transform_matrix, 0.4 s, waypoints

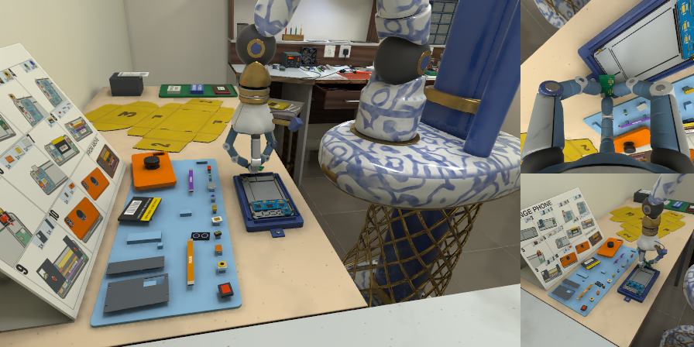R 388 -26 36, 0 -1 -100, 95 32 0, 18, tips 0 -18 133, 14 9 133, -13 8 132. Base. Camera 616 563 360, -35 -81 -47, -93 37 5
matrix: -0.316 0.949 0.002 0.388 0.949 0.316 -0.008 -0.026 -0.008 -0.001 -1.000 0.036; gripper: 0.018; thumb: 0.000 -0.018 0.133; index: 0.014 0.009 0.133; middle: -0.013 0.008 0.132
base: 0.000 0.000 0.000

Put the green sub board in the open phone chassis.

matrix: -0.750 0.661 -0.006 0.371 0.661 0.750 -0.001 -0.004 0.004 -0.005 -1.000 0.033; gripper: 0.003; thumb: 0.000 -0.016 0.132; index: 0.010 0.005 0.130; middle: -0.011 0.007 0.131
